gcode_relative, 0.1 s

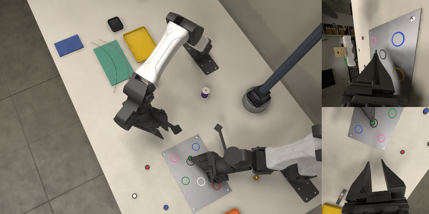R 398 -52 104, -10 28 -95, 88 48 5, 32. L 344 67 33, 75 -39 -53, -46 26 -85, 2. Camera 581 215 1085, -21 -33 -92, -85 53 0

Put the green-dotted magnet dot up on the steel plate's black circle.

T1 G91 G1 X9.0 Y-20.0 Z3.4 A0.0 B0.0 C-2.7 S31.7
T2 G91 G1 X0.5 Y1.1 Z-0.9 A-0.1 B0.2 C0.1 S0.0
